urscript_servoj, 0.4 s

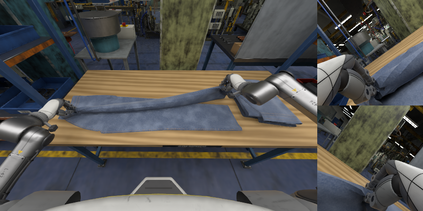R joints 17 73 -11 114 -144 46 -135, 643 -388 114, 50 0 -86, 86 0 50, 0, tips 17 40 134, 25 54 136, 7 54 136, -11 52 132. L joints -19 49 11 131 28 -43 28, 511 489 58, 50 -1 -87, -87 0 -50, 0, tips 18 -45 133, 26 -56 136, 5 -53 135, -11 -51 132. Torso joints 629. Base. Head 0 49. Camera 131 0 525, 66 0 -75, 0 -100 0
servoj([0.3025, 1.2749, -0.1929, 1.9936, -2.5141, 0.8109, -2.3480]) # right
rq_move(255) # right
set_thumb([0.017, 0.040, 0.134]) # right
set_index([0.025, 0.054, 0.136]) # right
set_middle([0.007, 0.054, 0.136]) # right
set_ring([-0.011, 0.052, 0.132]) # right
servoj([-0.3293, 0.8623, 0.1961, 2.2824, 0.4861, -0.7533, 0.4858]) # left
rq_move(255) # left
set_thumb([0.018, -0.045, 0.133]) # left
set_index([0.026, -0.056, 0.136]) # left
set_middle([0.005, -0.053, 0.135]) # left
set_ring([-0.011, -0.051, 0.132]) # left
set_torso([0.629])
set_base([0.000, 0.000, 0.0000])
set_head([-0.0006, 0.8491])

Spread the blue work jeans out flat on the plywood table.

servoj([0.1720, 1.3103, -0.1253, 2.0924, -2.5622, 0.8042, -2.2773]) # right
set_thumb([0.023, 0.083, 0.110]) # right
set_index([0.018, 0.026, 0.120]) # right
set_middle([0.005, 0.040, 0.127]) # right
servoj([-0.3302, 0.8639, 0.1973, 2.2806, 0.4870, -0.7524, 0.4845]) # left
set_thumb([0.023, -0.085, 0.109]) # left
set_index([0.018, -0.028, 0.121]) # left
set_middle([0.005, -0.041, 0.127]) # left
set_base([0.000, 0.000, 0.0001])
set_head([-0.0020, 0.8490])
